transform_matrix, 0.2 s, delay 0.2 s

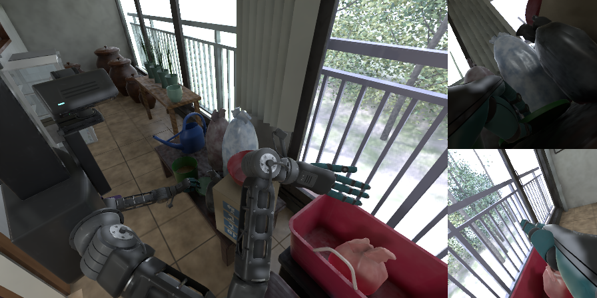R 553 -538 598, 87 0 -50, 0 -100 0, 28, tips 55 104 75, 27 143 97, 4 150 106, -18 145 98. L 550 109 49, 78 -31 -54, -49 23 -84, 3, tips 15 -35 124, 25 -53 125, 4 -54 125, -13 -52 121. Base. Camera 72 -625 1002, 55 57 -61, 69 -72 -4
right matrix: 0.498 -0.001 0.867 0.553 0.001 -1.000 -0.001 -0.538 0.867 0.001 -0.498 0.598; gripper: 0.028; thumb: 0.055 0.104 0.075; index: 0.027 0.143 0.097; middle: 0.004 0.150 0.106; ring: -0.018 0.145 0.098
left matrix: -0.383 -0.490 0.783 0.550 -0.923 0.235 -0.305 0.109 -0.034 -0.840 -0.542 0.049; gripper: 0.003; thumb: 0.015 -0.035 0.124; index: 0.025 -0.053 0.125; middle: 0.004 -0.054 0.125; ring: -0.013 -0.052 0.121
base: 0.000 0.000 0.000

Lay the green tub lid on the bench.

right matrix: 0.498 0.000 0.867 0.553 0.001 -1.000 -0.001 -0.538 0.867 0.001 -0.498 0.599; index: 0.026 0.144 0.097; middle: 0.004 0.153 0.102
left matrix: -0.383 -0.513 0.768 0.552 -0.923 0.245 -0.297 0.107 -0.036 -0.823 -0.567 0.043; gripper: 0.001; thumb: 0.016 -0.035 0.125; index: 0.026 -0.054 0.125; middle: 0.003 -0.055 0.125; ring: -0.012 -0.053 0.121
